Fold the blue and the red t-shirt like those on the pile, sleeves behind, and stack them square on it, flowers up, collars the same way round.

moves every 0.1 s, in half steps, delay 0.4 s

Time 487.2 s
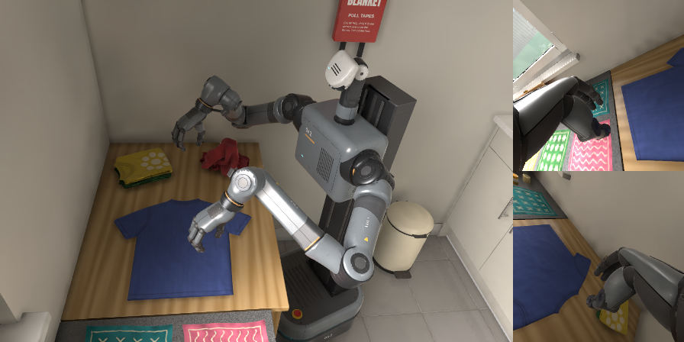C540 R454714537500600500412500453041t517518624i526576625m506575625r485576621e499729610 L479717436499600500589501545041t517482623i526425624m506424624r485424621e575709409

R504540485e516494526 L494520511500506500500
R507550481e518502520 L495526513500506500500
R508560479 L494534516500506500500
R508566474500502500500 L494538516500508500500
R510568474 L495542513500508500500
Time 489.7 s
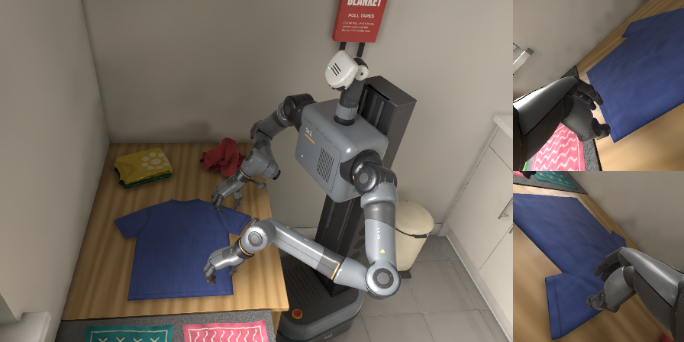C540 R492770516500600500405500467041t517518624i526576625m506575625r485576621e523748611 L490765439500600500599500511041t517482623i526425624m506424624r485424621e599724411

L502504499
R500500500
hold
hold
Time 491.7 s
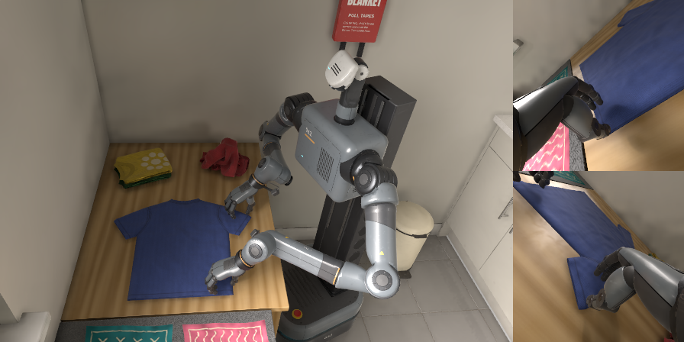C540 R503777517500600500405500468041t517518624i526576625m506575625r485576621e531749614 L490777439500600500599500511041t517482623i526425624m506424624r485424621e601728413

hold
R500504500 L500504500
R500508500 L500508500
R500508500 L501508502
R500508500 L501508502
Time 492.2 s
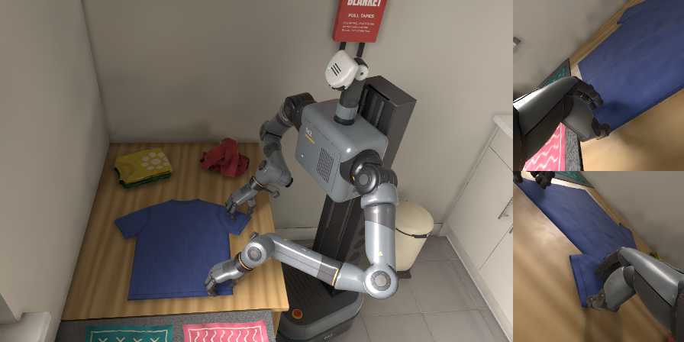C540 R503780518500600500405500468041t517518624i526576625m506575625r485576621e532749615 L490780439500600500599500511041t517482623i526425624m506424624r485424621e601729414

hold
hold
Rm500501500
hold
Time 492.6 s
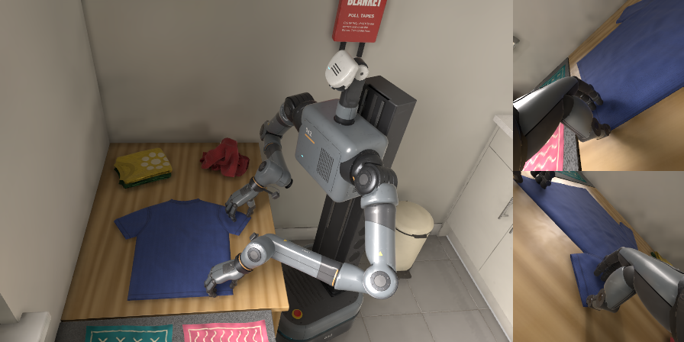C540 R503781518500600500405500468041t517518624i526576625m506575625r485576621e532749615 L490781439500600499599500511041t517482623i526425624m506424624r485424621e601729414

R500502500 L500502500
R500504500 L500504500
R500506500 L500506500i500499500
L500506500502500499500i500499501
Lm500499501
R500506500
hold
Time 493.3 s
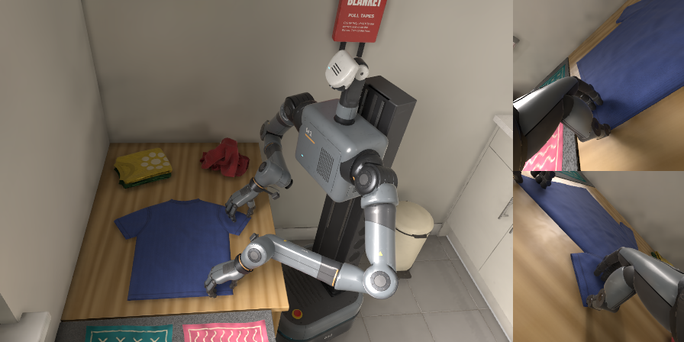C540 R503781518500600500405499468041t517518624i526576625m506576624r485576621e532749615 L490781439500600499599500511041t517482623i526425624m506425624r485424621e601730414

Li500498500
Rt500503500i500497500m500498500r500497500 Lt500497500i500503500m500503500r500503500
R498506501t500505500i500495500m500495500r500495500 L497508499t500495500i499506500m500505500r500505500
R496506500r500495500 L496508500m500505500r500505500
R496506500t500505500i499494500m500495500r500494500 L497508499t500496500i499506500m500505500r500505500
R495506498t500505500i499494500m500495500r500495500 L499508498t500496500i499507500m500505500r500505500
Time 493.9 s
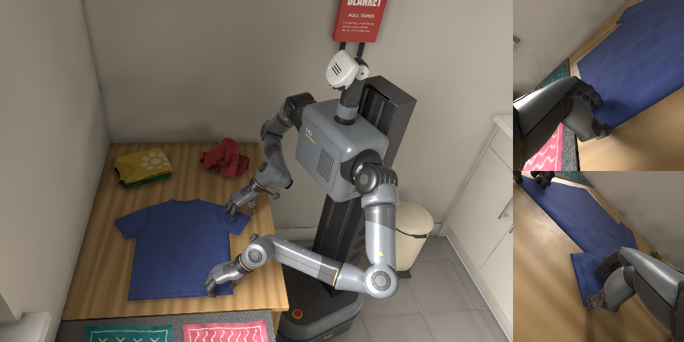C540 R503782518499600500405499468041t517518624i526576625m506576624r485576621e532749615 L490781439499600500599501511041t517482623i526425625m506425625r485424621e601730414

Ri499494500m500495500r500494500 L499508498i499507500m500505500r500505500
R497506499t500505500i499494500m500495500r500494500 L497508499t500496500i499507499m500505500r500505500
R496506500t500505500i499494500m500495500r500494500 L497508499t500496500i499507499m500505500r500505500
R496506500t500505500i499494500m500495500r501494500 L497508497t500496500i499507500m500505500r500505500
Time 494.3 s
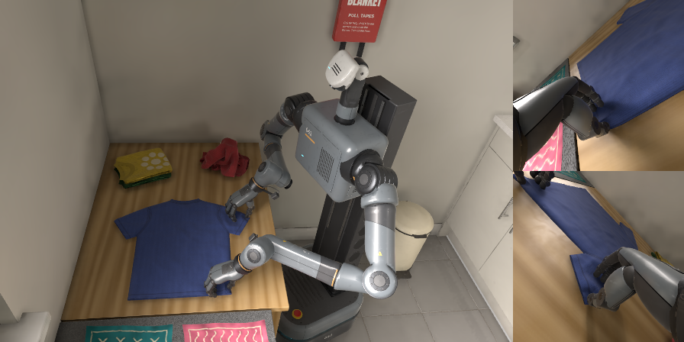C540 R503781517499600499405499468033t517522624i526572625m506571624r485571621e532749615 L489781439499600500599501511031t517477624i526430625m506430625r485429621e601730414

R496506500t500506500i499493500m500495500r501494500 Lt500496500m500505500r500505500
R496506500t500506499i499493499m500495500r501494500 L497506497t500495500i500505500m500505500r500505500
R496506500t500506499i499493499m500495500r501494500 L497508497t500495500i499507499m500505500r500505500
R497506499t500505500i499493499m500495500r501494500 Lt499495500i499507500m500505500r500506500
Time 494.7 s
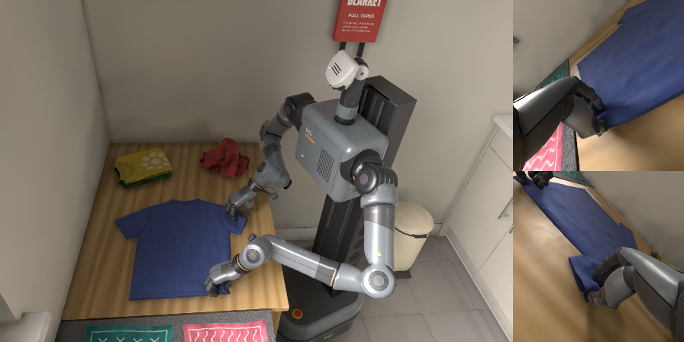C540 R502781517499600499405499468023t517526624i525565625m506565624r486563621e532749615 L488781439499600500599501511021t517473624i525437625m506436624r486436621e600730414

R497506499m500495500r501494500 L499506498t499495500m500505500r500506500
R500506500t500504500i500495500m500495500r501494499 Lt500494500i499506499m500505500r501506500
Rt500506500i500495500m500495500r500495499 Lt500494500i499506499m500505500r501506500
Rt500506500i500495500m500495500 Lt500493500m500505500r501506500
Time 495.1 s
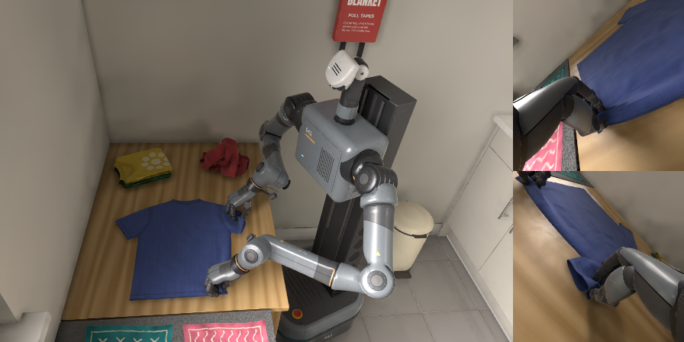C540 R501781517499600499405499468010t517532623i524558625m506559625r487556621e531749614 L487781439499600500599501511009t517469624i524444625m506442624r486442621e599730414

Rt500506500i499494499m500495500 Lt500497499m500505500
Rt500503499i500496499 Lt501488497i499506498m500503499
Rt502517494i499489496m500495498 Lt503474490i499514494m500506496
Rt504530487i499482492m500492495 L502508499t505463483i498520490m500509494
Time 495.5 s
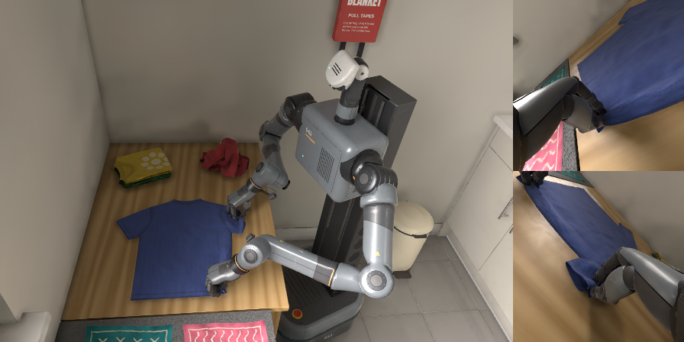C540 R501781517499600500405499468001t516536624i524553625m506554625r487549621e531749614 L487781439500600500599500511001t517465625i524449625m506447625r487449621e598730414

Rt505538482i498477489m500490494 Lt505461481i498522489
L500506500m500510495
hold
Lt506463482
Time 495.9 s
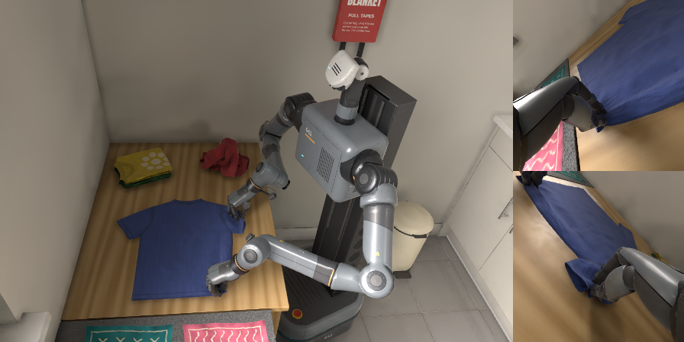C540 R501781517499600500405499468000t516537624i524552625m506550625r487548621e531749614 L487781439500600500599500511000t516464625i524450625m506450625r487453621e598730414

hold
R498502501501502497500
R498494501 L497502499500500496500
R496484500500500496500e488498497 L497496499501500493500
R493472499501500493500 L497490499500500491500
R489464500500500491500 L496486500500500491500
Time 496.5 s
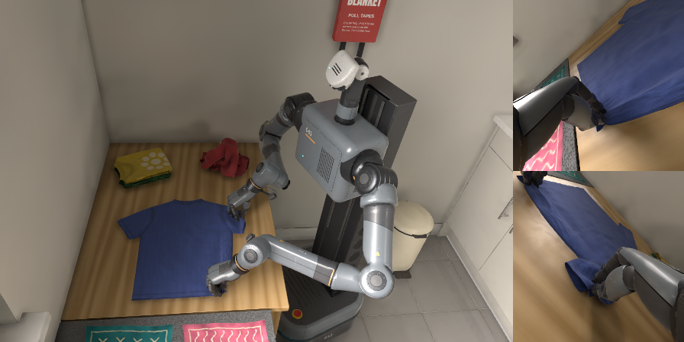C540 R501781517499600500405499468000t515539624i524551625m506551625r487548621e531749614 L487781439500600500599500511000t516462624i524449625m506450625r487453621e598730415

R488462499500498491500 L496484500501500488500
R481462498502500490500 L495484498501500488500
R475462494502500490500 L492486497501500488500
R471466494500500491500 L492488497501500488500
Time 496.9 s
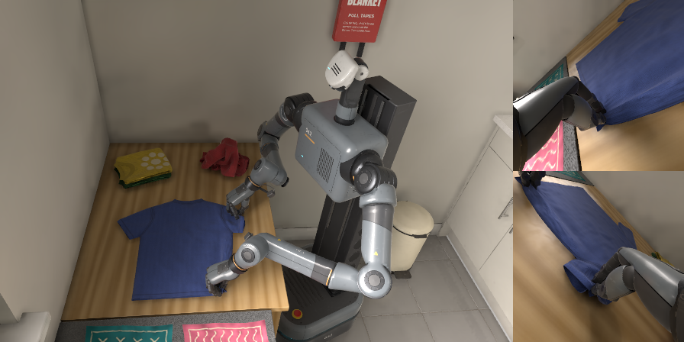C540 R500778517503600500405503469000t515539624i524551625m506551625r487548621e529750613 L487780439504600501599496511000t516462624i524449625m506449625r487453621e596729414

R467468495500500491500 L490486498501500488500
R463472497502500490500 L491488500501500488500
R462476498502500490500 L491490500501500488500
R459480497500500491500 L490492498501500488500
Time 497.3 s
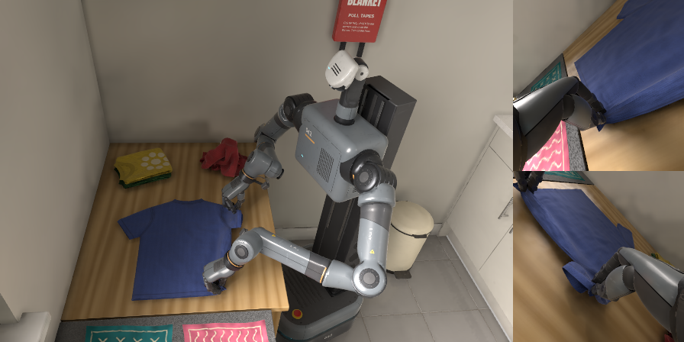C540 R496770516510599501406510469000t515539624i524551625m506551625r487548621e525751608 L486777438513599502599487511000t516462624i524449625m506449625r487453621e591727413

R458482495500500491500 L488492499501500488500
R459486497501500493500 L488494499500500489500
R456490496501500493500 L488494499500500489500
R456492496501500493500 L490496498501500488500
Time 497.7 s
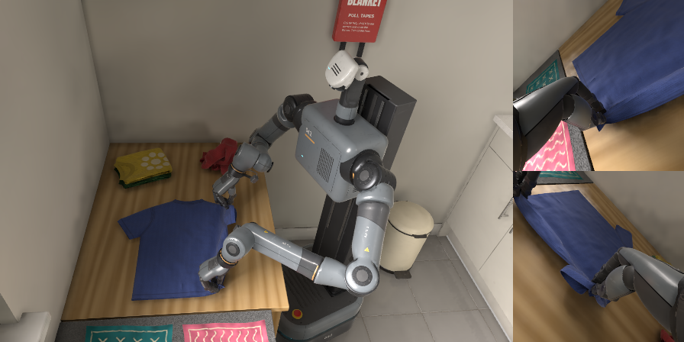C540 R489764515518598502407518469000t515539624i524551625m506551625r487548621e520751603 L484775438521598503597478511000t516462624i524449625m506449625r487453621e585725413

R456494496500500491500 L490498498501500488500
R454498497499500492500 L488500499500500489500
R454502495499500494500 L489500500500500491500
R456506496501502493500e475486487 L488500499502500490500
